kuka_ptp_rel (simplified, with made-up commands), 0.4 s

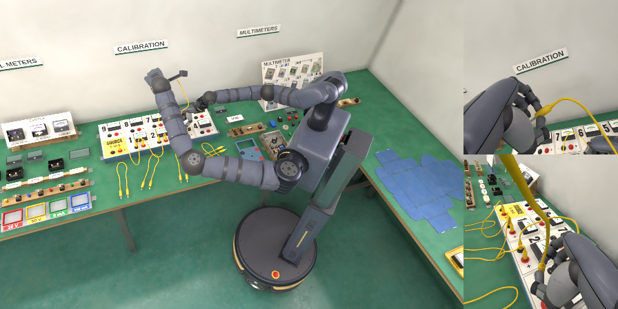R joints 65 19 -71 69 57 -42 54, 692 17 131, -2 52 -85, 100 9 3, 1, tips 19 35 107, 19 56 109, 7 45 63, -10 43 56, -22 42 51. L joints 96 30 -72 66 93 -52 12, 721 80 439, 16 -43 -89, -84 40 -35, 0, tips 17 -36 105, 19 -55 107, 7 -45 63, -10 -43 56, -22 -41 51. Torso joints 720. Base. Camera -13 917 1343, 25 -57 -78, -87 -49 8

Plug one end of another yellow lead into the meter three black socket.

R: PTP_REL {A1 -1.27, A2 -0.82, A3 -0.22, A4 -2.20, A5 0.01, A6 1.90, A7 -1.38}
R: GRIP(0.0)
L: PTP_REL {A1 -1.60, A2 -0.34, A3 0.16, A4 -0.84, A5 0.58, A6 -0.19, A7 -1.43}
